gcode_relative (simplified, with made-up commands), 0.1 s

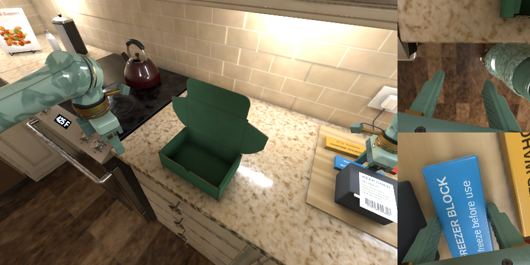R 435 -533 21, -2 2 -100, 84 -54 -3, 58. L 437 236 148, 1 0 -100, -71 -70 0, 50. Base. Head 0 46. Camera 130 1 512, 70 0 -72, 0 -100 0

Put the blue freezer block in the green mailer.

T1 G91 G1 X0.0 Y0.0 Z0.0 A0.0 B0.0 C0.0 S47.2
